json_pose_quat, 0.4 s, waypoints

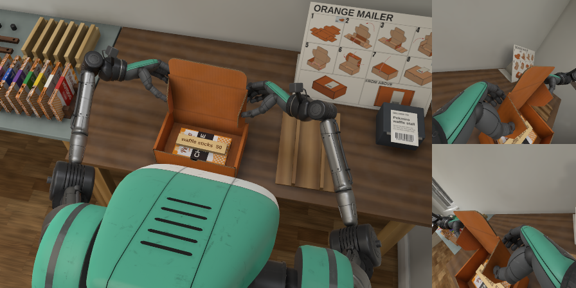R 589 -6 940, -26 83 -50, 96 28 -3, 49, tips 14 15 124, 21 78 125, 4 79 125, -13 79 122, -27 81 109. L 602 202 938, -35 -79 -50, -92 39 3, 49, tips 14 -15 125, 21 -79 125, 4 -79 125, -13 -79 122, -27 -81 109. Base. Camera -117 -74 1890, 51 11 -85, 20 -98 -1
{"right": {"position": [0.589, -0.006, 0.940], "rotation": [0.410, -0.524, -0.688, -0.290], "gripper": 0.049, "thumb": [0.014, 0.015, 0.124], "index": [0.021, 0.078, 0.125], "middle": [0.004, 0.079, 0.125], "ring": [-0.013, 0.079, 0.122], "little": [-0.027, 0.081, 0.109]}, "left": {"position": [0.602, 0.202, 0.938], "rotation": [0.424, 0.482, -0.719, 0.266], "gripper": 0.049, "thumb": [0.014, -0.015, 0.125], "index": [0.021, -0.079, 0.125], "middle": [0.004, -0.079, 0.125], "ring": [-0.013, -0.079, 0.122], "little": [-0.027, -0.081, 0.109]}, "base": [0.000, 0.000, 0.000]}

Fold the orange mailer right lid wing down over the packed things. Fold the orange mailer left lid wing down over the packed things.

{"right": {"position": [0.586, -0.004, 0.939], "rotation": [0.402, -0.520, -0.693, -0.297], "gripper": 0.043, "thumb": [0.015, 0.018, 0.124], "index": [0.021, 0.076, 0.125], "middle": [0.004, 0.077, 0.125], "ring": [-0.013, 0.076, 0.122], "little": [-0.027, 0.079, 0.109]}, "left": {"position": [0.599, 0.200, 0.937], "rotation": [0.417, 0.479, -0.724, 0.270], "gripper": 0.046, "thumb": [0.015, -0.016, 0.124], "index": [0.021, -0.076, 0.125], "middle": [0.004, -0.078, 0.125], "ring": [-0.013, -0.075, 0.122], "little": [-0.027, -0.077, 0.109]}}
